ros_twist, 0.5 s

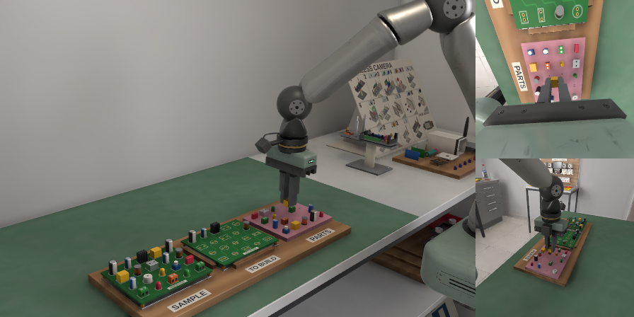R 397 337 927, 0 0 -100, 100 0 0, 13. Camera -306 1200 1397, 67 -67 -32, -70 -72 3

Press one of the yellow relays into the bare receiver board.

twist: {linear: {x: 0.063, y: 0.189, z: 0.002}, angular: {x: 0.00, y: 0.00, z: 0.00}}
gripper: {position: 0.000}
